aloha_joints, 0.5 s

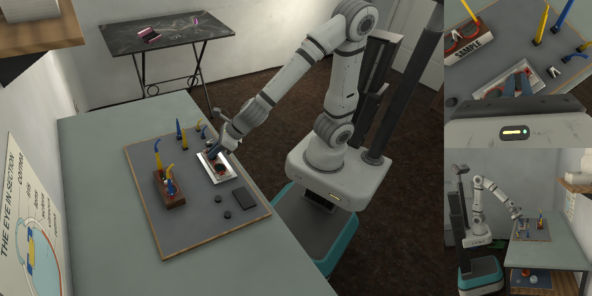R joints 27 3 133 -56 19 77, 444 -265 50, 35 -49 -80, -81 -59 0, 12. Torso joints 317. Base. Camera 987 247 741, -57 -48 -67, -65 76 0
[0.473, 0.045, 2.316, -0.981, 0.333, 1.341, 0.11, 0.317, 0.000, 0.000, 0.000]

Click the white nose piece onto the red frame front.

[0.473, 0.033, 2.309, -0.934, 0.344, 1.291, 0.11, 0.318, 0.000, 0.000, 0.000]
